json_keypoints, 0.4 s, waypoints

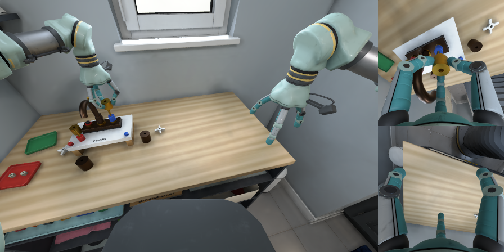R 438 -282 202, 0 0 -100, 0 100 0, 142, tips 0 -82 147, 71 41 147, -71 41 147. L 588 334 191, -3 3 -100, 33 -94 -4, 31, tips 0 23 146, 21 -12 146, -20 -12 146. Base. Camera 108 -1 510, 72 -1 -69, -1 -100 0
{"right": {"points": [438.4, -282.4, 322.4, 438.2, -363.2, 202.3, 438.3, -201.1, 202.6], "thumb": [0.0, -81.8, 146.7], "index": [70.7, 40.8, 146.7], "middle": [-70.7, 40.8, 146.7]}, "left": {"points": [591.9, 330.3, 310.4, 596.2, 310.2, 189.5, 579.6, 357.9, 191.6], "thumb": [0.0, 23.0, 145.8], "index": [20.7, -11.6, 145.9], "middle": [-19.8, -11.9, 145.8]}, "base": [0.0, 0.0, 0.000]}

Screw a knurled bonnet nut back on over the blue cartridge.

{"right": {"points": [439.5, -281.8, 322.0, 439.2, -362.8, 202.0, 439.2, -200.7, 202.1]}, "left": {"points": [587.7, 336.4, 274.7, 592.8, 324.8, 154.1, 579.8, 358.4, 155.7], "thumb": [0.0, 11.6, 141.3], "index": [6.4, -4.2, 139.4], "middle": [-6.2, -2.7, 139.3]}}
